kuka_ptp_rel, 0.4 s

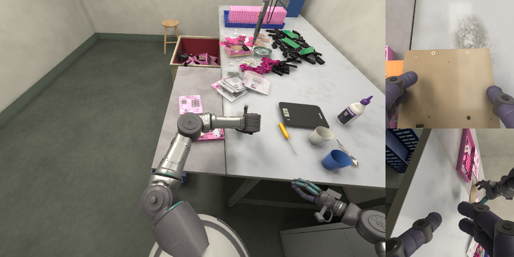R joints 109 43 67 91 -10 -47 -80, 380 -43 115, 0 91 -41, 0 41 91, 12, tips 0 -12 96, 8 12 97, -8 12 97. L joints 102 37 78 78 59 85 -9, 491 265 68, 47 47 -75, 65 -76 -7, 58, tips 0 35 96, 8 -30 97, -8 -39 97. Torso joints 130. Camera 28 57 611, 39 47 -79, 77 -64 0

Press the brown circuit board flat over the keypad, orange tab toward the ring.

L: PTP_REL {A1 3.45, A2 19.05, A3 -2.11, A4 17.80, A5 -0.84, A6 2.86, A7 3.42}
L: GRIP(43.0)
